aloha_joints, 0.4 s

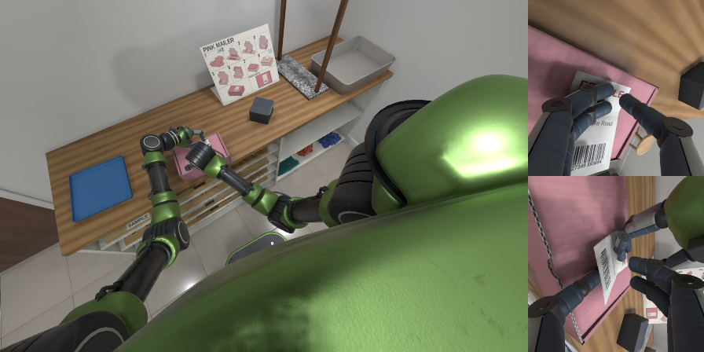R joints -31 11 104 -9 -101 31, 602 -7 917, 83 -4 -55, 55 -3 83, 31, tips 0 -25 146, 12 22 147, -12 23 147. L joints -8 26 72 66 -66 108, 685 -16 893, 20 -49 -85, 30 -79 53, 6, tips 0 12 145, 12 -11 147, -12 -11 147. Torso joints 609. Base. Camera 86 -30 1593, 38 -21 -90, -48 -87 0
[-0.131, 0.457, 1.264, 1.151, -1.151, 1.886, 0.05, 0.000, 0.012, 0.145, 0.012, -0.011, 0.147, -0.012, -0.011, 0.147, -0.536, 0.191, 1.815, -0.160, -1.763, 0.538, 0.24, 0.000, -0.025, 0.146, 0.012, 0.022, 0.147, -0.012, 0.023, 0.147, 0.609, 0.000, 0.000, 0.000]

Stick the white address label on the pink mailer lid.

[-0.131, 0.454, 1.245, 1.155, -1.145, 1.870, 0.17, 0.000, 0.012, 0.145, 0.012, -0.029, 0.152, -0.012, -0.026, 0.151, -0.558, 0.156, 1.860, -0.164, -1.779, 0.555, 0.23, 0.000, -0.024, 0.145, 0.012, 0.023, 0.147, -0.012, 0.023, 0.147, 0.609, 0.000, 0.000, 0.000]
